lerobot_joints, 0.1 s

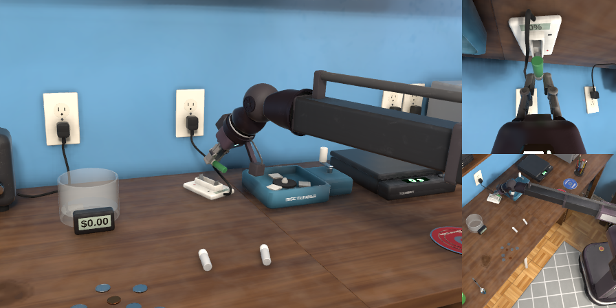R joints -65 211 255 1 -47 -2, 508 978 83, 27 63 -73, -92 40 0, 13. Torso joints 480. Camera -404 565 394, 89 36 -29, 39 -92 4
{"j1.pos": -64.8, "j2.pos": 211.3, "j3.pos": 254.9, "j4.pos": 1.4, "j5.pos": -46.8, "j6.pos": -2.4, "grip.pos": 19, "t1.pos": 479.8}

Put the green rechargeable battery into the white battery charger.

{"j1.pos": -64.8, "j2.pos": 212.3, "j3.pos": 255.9, "j4.pos": 1.6, "j5.pos": -46.3, "j6.pos": -2.4, "grip.pos": 1, "t1.pos": 479.8}
